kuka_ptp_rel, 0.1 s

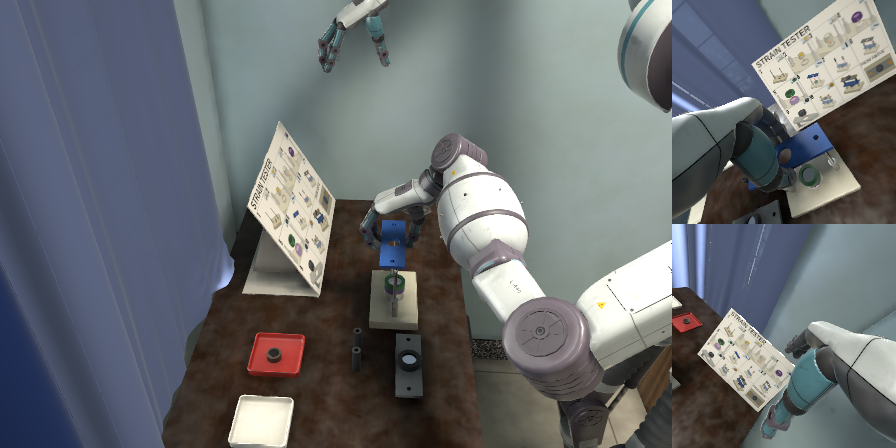R joints -4 146 -36 109 33 17 101, 529 -626 469, 0 0 -100, 100 0 0, 119, tips 21 -14 152, 30 130 154, 6 130 155. L joints 64 4 -85 104 19 -92 77, 512 -278 189, 2 -1 -100, -97 24 -2, 49, tips 20 -23 153, 34 -92 155, 9 -93 155. Torso joints 560. Base. Camera 786 710 976, -12 -80 -59, -99 16 -2

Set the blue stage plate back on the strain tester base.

L: PTP_REL {A1 -0.10, A2 0.09, A3 -0.08, A4 0.07, A5 -0.10, A6 0.04, A7 0.05}
L: GRIP(34.1)
